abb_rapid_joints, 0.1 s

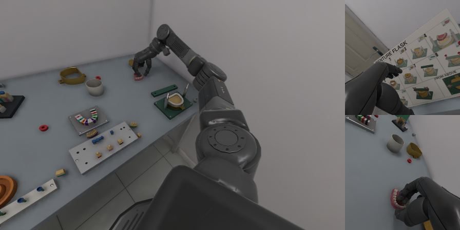R joints 77 70 -49 54 107 -81 -66, 537 -562 784, 0 0 -100, 70 71 0, 17, tips 15 31 124, 24 63 126, 6 62 125, -10 40 66, -21 39 60. L joints 76 116 -38 141 82 -50 44, 398 362 970, 34 0 -94, -94 0 -34, 96, tips 15 12 123, 21 -106 124, 4 -106 125, -13 -107 122, -28 -104 102. Torso joints 134. Base. Head -60 43. Camera 153 -73 1202, 19 -63 -75, -84 -50 21
T_ROB_R: MoveAbsJ [77.1,69.8,-49.5,53.9,107.5,-81.1,-66.3], vmax, fine, tool0;
T_ROB_R: g_MoveTo 16.8;
T_ROB_R: Set_thumb [15.0,30.9,124.4];
T_ROB_R: Set_index [23.5,62.9,125.6];
T_ROB_R: Set_middle [6.2,62.4,125.1];
T_ROB_R: Set_ring [-10.0,40.2,66.5];
T_ROB_R: Set_little [-21.0,38.9,59.9];
T_ROB_L: MoveAbsJ [75.9,115.6,-37.7,141.2,81.9,-50.5,44.4], vmax, fine, tool0;
T_ROB_L: g_MoveTo 96.0;
T_ROB_L: Set_thumb [15.0,12.0,123.1];
T_ROB_L: Set_index [21.1,-105.6,124.2];
T_ROB_L: Set_middle [4.0,-106.2,125.3];
T_ROB_L: Set_ring [-12.6,-106.9,121.5];
T_ROB_L: Set_little [-28.1,-104.4,102.2];
Set_torso [133.9];
Set_base [0.0,0.0,0.0];
Set_head [-59.8,42.9];

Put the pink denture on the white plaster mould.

T_ROB_R: MoveAbsJ [76.2,69.8,-49.4,54.1,107.8,-80.4,-66.7], vmax, fine, tool0;
T_ROB_R: Set_thumb [15.1,30.7,124.4];
T_ROB_R: Set_index [23.5,61.9,125.1];
T_ROB_R: Set_middle [6.2,62.4,124.8];
T_ROB_R: Set_ring [-10.4,40.3,66.5];
T_ROB_R: Set_little [-21.4,38.9,59.9];
Set_base [0.0,0.2,0.0];
